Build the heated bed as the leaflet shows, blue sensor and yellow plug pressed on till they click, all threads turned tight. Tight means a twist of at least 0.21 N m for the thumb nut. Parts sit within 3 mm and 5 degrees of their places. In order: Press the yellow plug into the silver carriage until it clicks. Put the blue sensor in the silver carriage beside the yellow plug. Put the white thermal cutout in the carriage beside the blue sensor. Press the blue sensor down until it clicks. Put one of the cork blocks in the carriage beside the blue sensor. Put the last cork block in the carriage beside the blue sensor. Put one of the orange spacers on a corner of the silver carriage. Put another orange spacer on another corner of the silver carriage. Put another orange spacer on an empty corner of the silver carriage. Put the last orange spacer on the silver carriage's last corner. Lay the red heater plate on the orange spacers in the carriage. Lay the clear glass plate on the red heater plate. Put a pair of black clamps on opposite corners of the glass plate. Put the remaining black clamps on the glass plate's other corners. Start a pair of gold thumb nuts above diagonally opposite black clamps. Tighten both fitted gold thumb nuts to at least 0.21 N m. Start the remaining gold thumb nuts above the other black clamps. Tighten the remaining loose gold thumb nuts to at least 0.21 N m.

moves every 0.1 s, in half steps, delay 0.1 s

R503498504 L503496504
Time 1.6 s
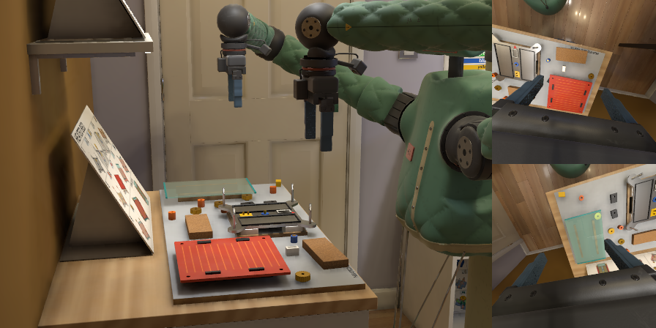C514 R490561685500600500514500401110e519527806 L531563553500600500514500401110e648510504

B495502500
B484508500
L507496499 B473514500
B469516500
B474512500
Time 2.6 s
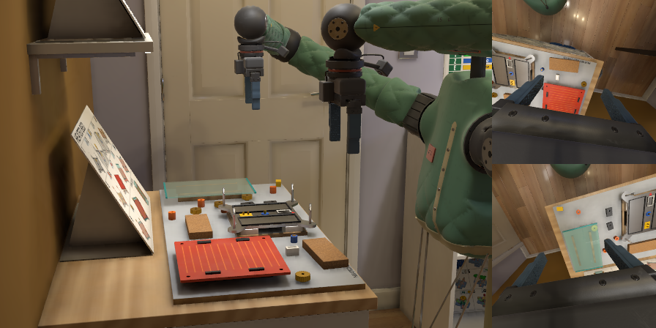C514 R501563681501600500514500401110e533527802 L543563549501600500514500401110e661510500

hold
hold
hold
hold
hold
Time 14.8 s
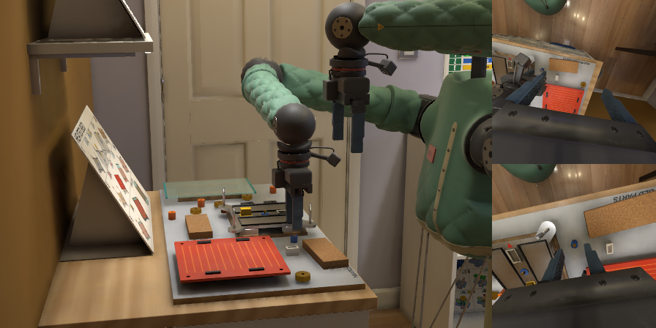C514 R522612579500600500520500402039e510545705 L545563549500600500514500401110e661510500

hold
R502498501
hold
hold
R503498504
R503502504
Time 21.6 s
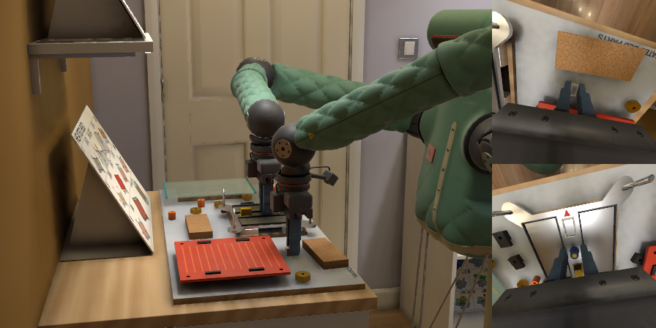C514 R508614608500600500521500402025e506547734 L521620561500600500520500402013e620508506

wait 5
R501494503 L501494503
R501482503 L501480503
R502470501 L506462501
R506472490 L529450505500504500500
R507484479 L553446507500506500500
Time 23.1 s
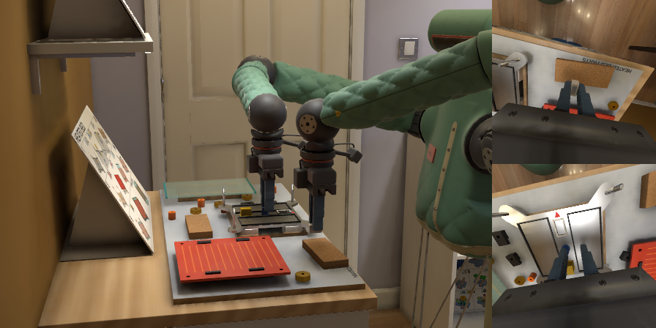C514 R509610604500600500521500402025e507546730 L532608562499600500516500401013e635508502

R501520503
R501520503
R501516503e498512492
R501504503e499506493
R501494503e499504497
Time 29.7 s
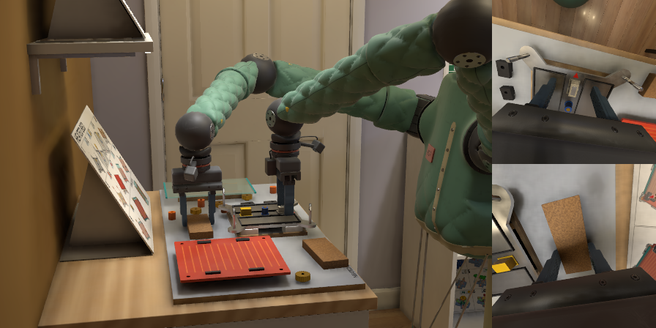C514 R469620606500600500401500483051e508543725 L519613610500600500516500401066e592508520

R501492503 L501492503
R501474503 L502474501
R503454502497496501500 L505454496500508500500
R507434504497480501500 L513440473500536500500
R509426505500462500500 L521440447500564500500
R513428505501446498500 L526456425500576500500e558558429
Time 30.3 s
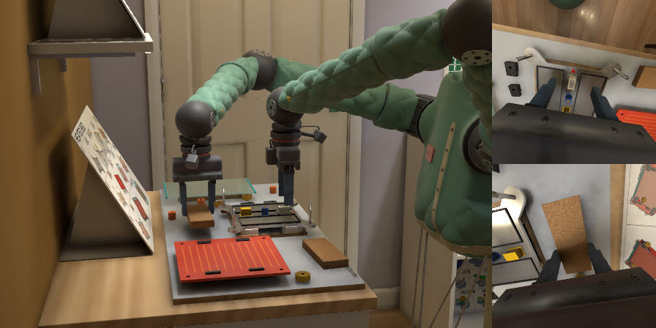C514 R469609606500600499404499473051e509539727 L521604606500600500498500400066e601509513

R521438507501434498500 L529474415500578500500e559570428
R534454517500428500500 L532488410500580500500e564574431
R549468523500428500500 L531496412497582501500e563574437
R560482527500430500500 L531510416497580501500
R562492528500428500500 L531524416498580499500
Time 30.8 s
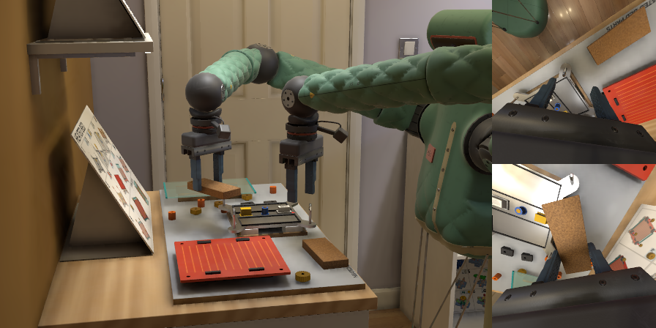C514 R478597609500600500437500422051e509537734 L528599583499600500432500427066e621528495

R563498526501428498500e494518522 L529538420498580499500
R563498526501428498500e495516520 L525544427498572499500
R563498526499428497500e494518522 L521540443498546499500
R560506527499432497500 L516530459
R552526525500452500500 L510512483499504502500
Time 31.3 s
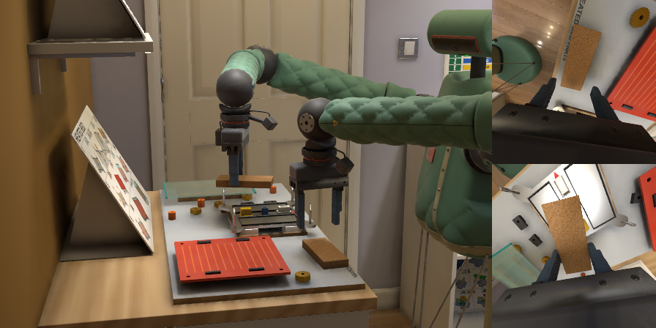C514 R494597616500600500498500400051e509540743 L535610564500600501403500475066e634545486

R540546518500474500500 L504502497
R524550511
R510542503
R503526502 L502496501
R502514501
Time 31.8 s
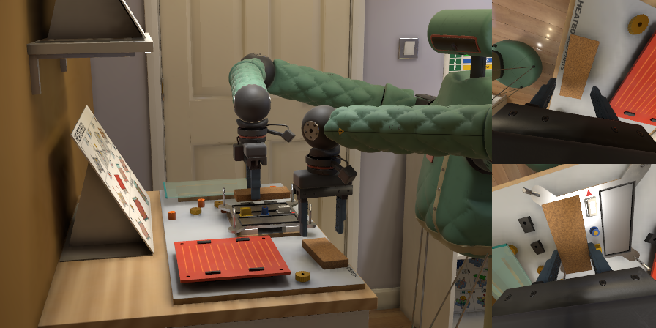C514 R501609619500600500516500401051e507546745 L535611562500600500403500476066e635546486

R502504501
R503502504
R503500504
hold
hold
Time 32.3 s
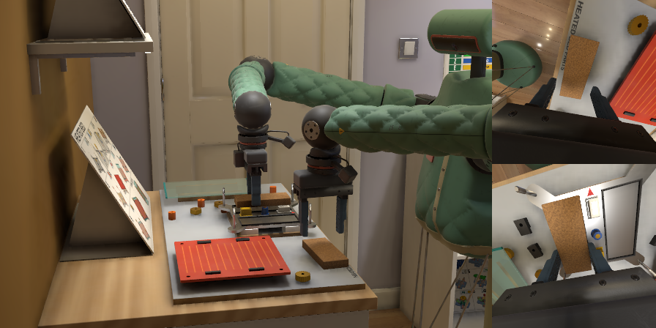C514 R501610619500600500516500401051e507547745 L535611562500600500403500476066e635546486

hold
hold
L501496503
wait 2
R502498501500498500500 L501500503
R500502500 L501518503
R500506500500498500500 L501536503e484512500
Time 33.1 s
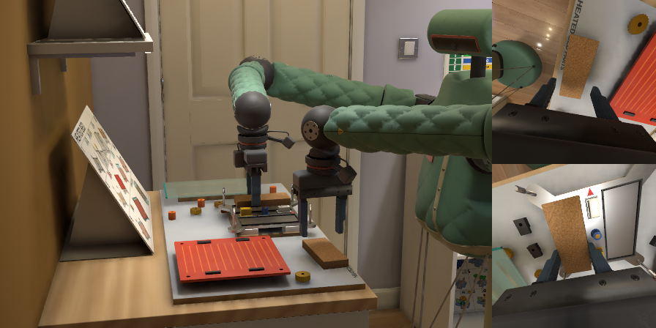C514 R501611619500600500517500401051e507547745 L535613562500600500403500476066e635546486

R499508502 L501540503e481514501
R501508503 L501530503
R503506504 L503514502
R503504502 L503502502
Re498506487
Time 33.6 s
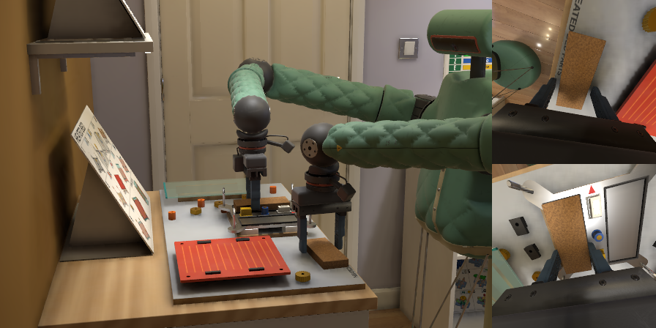C514 R501613619500600500517500401051e506548745 L535620562500600500403500476066e634548485

hold
hold
hold
R502498501500500500511 L502496501498500499460
L502496501498500499460
L501498503500500500460
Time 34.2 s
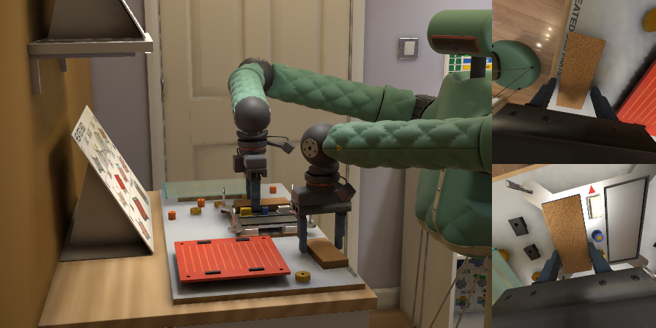C514 R501613619500600500517500401056e506548744 L535620562500600500403500476058e633548485

L503498504500500500460
L503498504500500500490
L503498504500500500490
R503496504 L502498501500500500490
hold
hold
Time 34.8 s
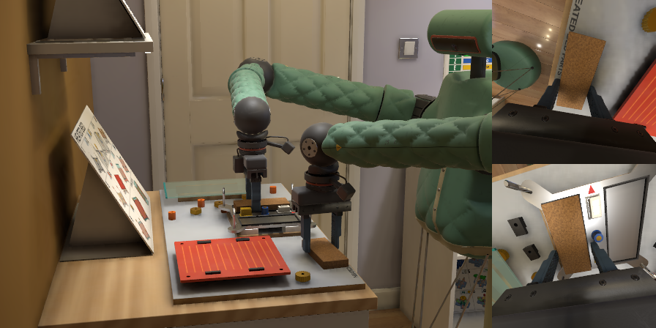C514 R501613619500600500517500401062e506548745 L535620562500600500403500476051e633548485

hold
R502486501 L503488504
R501466503 L503472504
R492446509500516500500 L498446508500482500500
R476436526500544500500 L488424516500454500500
R459444541500564500500e511468525 L477414528500432500500e465448522
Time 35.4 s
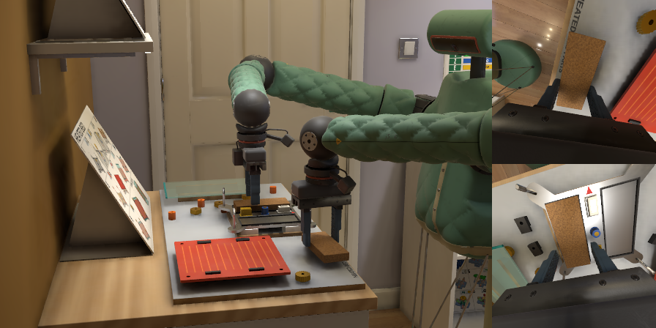C514 R499606620500600500508500400062e508543747 L534612563500600500406500467051e633543487

R444462551500570500500e510474531 L469418538500426500500e456440530
R436480556500574500500e509486533 L459436548500424500500e440432537
R436494556500572500500e506496531 L448464560500424500500e425430547
R435504558499572502500 L440484570500424500500e411430556
R439518555499572502500 L439494571500424500500e409436559
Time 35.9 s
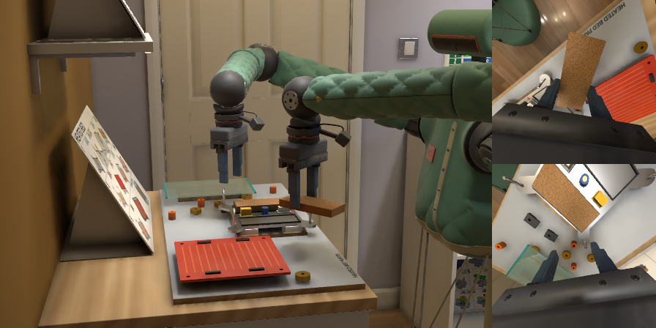C514 R483600633501600500446500416062e511537758 L523597575501600500448500414051e617525498

R443530553502570501500 L441496572502424501500e412442563
R449540545502566501500 L442498571502426501500e414448566
R460544539500552500500 L445510565499436502500e415460565
R469536531499526502500 L455534555499456502500
R479522520 L469550538501476503500
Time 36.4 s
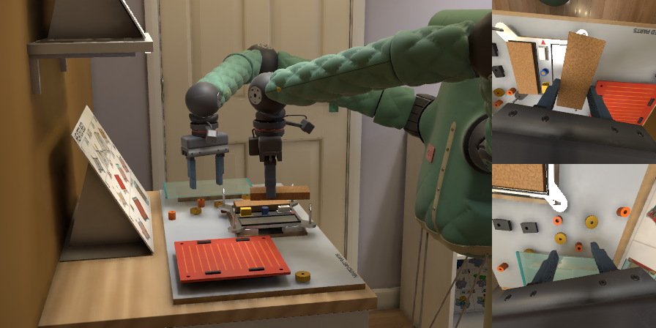C514 R470610645501600500409500457062e511540764 L507599593501600500509500400051e598511513

R492508509 L488550516502490501500
L501536503
L504520500
L503508502
L503504504
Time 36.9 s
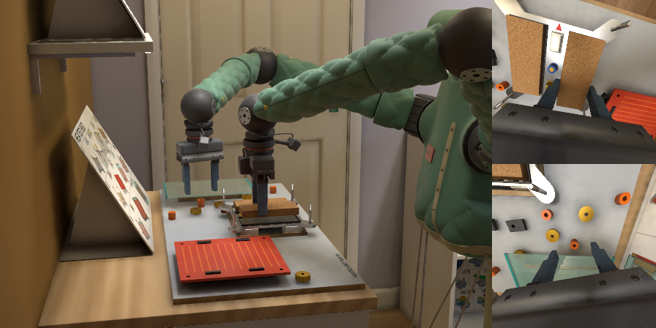C514 R468612646500600500409500458062e511541765 L504610596500600501517501401051e593513515

L501502503
hold
hold
hold
hold
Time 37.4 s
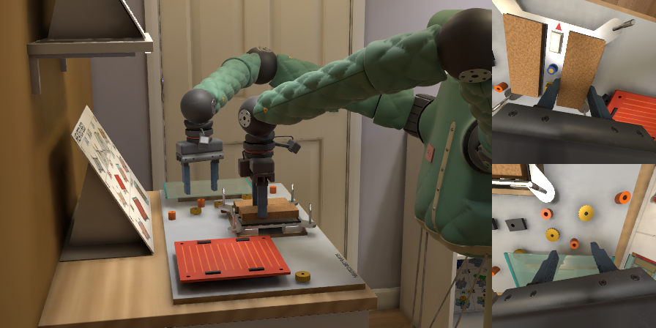C514 R468612646500600500409500458062e511541765 L504610596501600501516500401051e593513515

R501498503500500500470
R501498503
hold
hold
hold
hold
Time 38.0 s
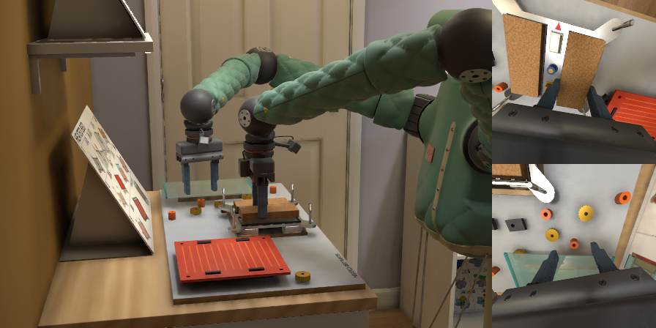C514 R468612646500600500409500458057e511541765 L504610596501600501516500401051e593513515

hold
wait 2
R502498501
R502502501
R502518501 L502502501
R504532500 L502506501
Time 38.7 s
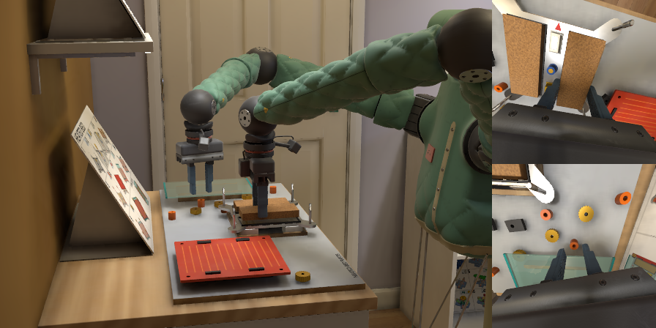C514 R468614646500600500409500458032e511542764 L504611596500600501516500401051e593513515

R503536499 L501508503
R502530501 L501508503
R501516503 L502506501
L503504502
R502498501
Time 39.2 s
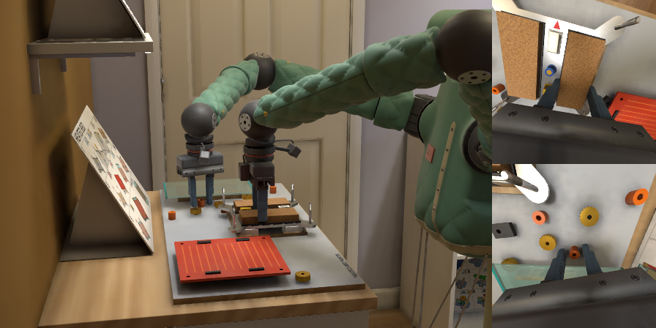C514 R468620646500600500409500458032e510545764 L504613596500600500516500401051e592514515

R502498501
hold
L501498503499500502500
hold
hold
R502496501500500500468 L502498501499500502511
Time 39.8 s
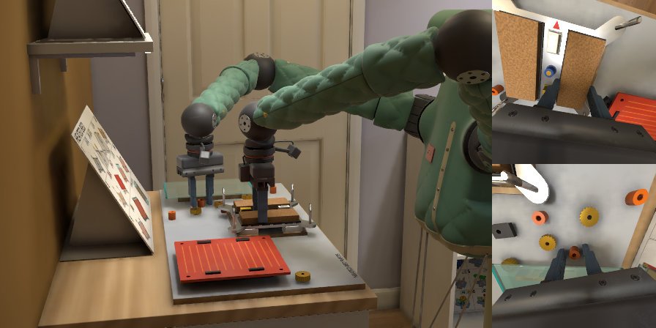C514 R468620646500600500409500458032e510546764 L504613596501600500516500401051e592514515

hold
hold
R503498504
R503498504 L501496503500500500500
hold
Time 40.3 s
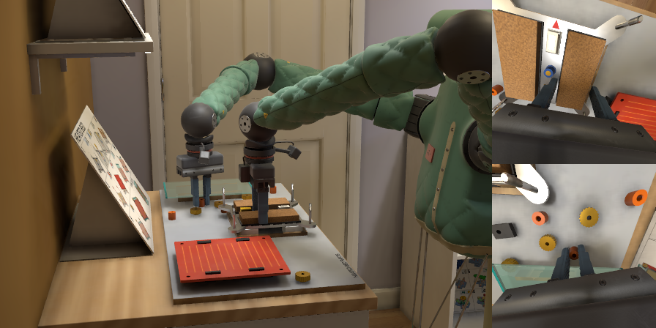C514 R468621646500600500409500458017e510546764 L504614596500600500516500401062e592514515

hold
L503496502
hold
hold
R502494501 L501492503
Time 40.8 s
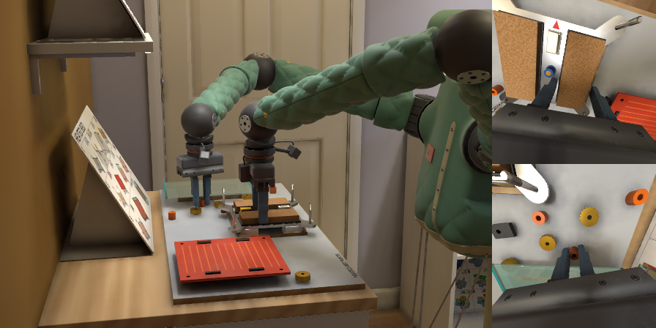C514 R468621646500600500409500458017e510546764 L504613596500600500516500401062e592514515

R502476501 L501476503
R504456500500498500500 L498456499e500500500
R514434487500482500500 L487438483
R526426471500462500500 L471434463
R538430453500444500500e497482457 L457448446
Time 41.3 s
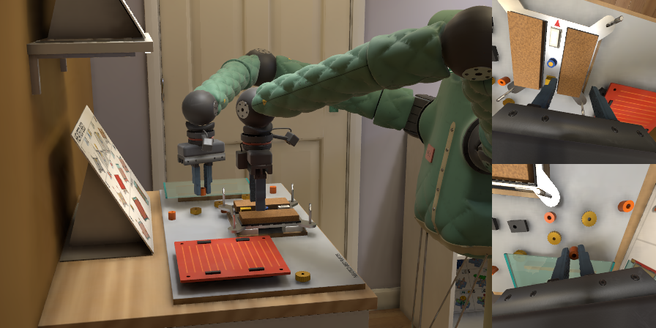C514 R470608643500600500416500446017e511541762 L501602592500600500516500401062e595512514

R547440441501436498500e494488446 L451470440
R549452438501434498500e491496442 L456486448
R548468440498442499500e491504447 L468490463
R538490457498466499500 L484492484
R528508475 L497494498
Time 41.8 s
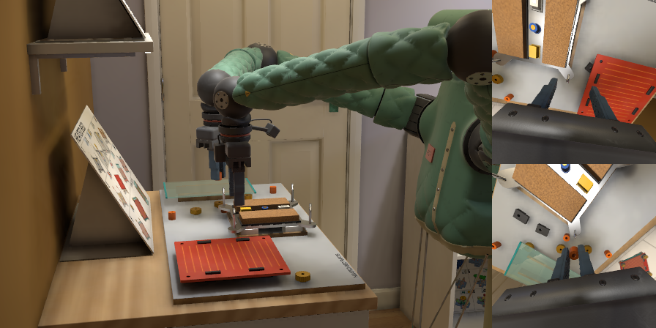C514 R482599627500600500453500412017e510537751 L491598580501600500516500401062e595514513

R513510489500498500500
hold
hold
hold
hold
R503500504
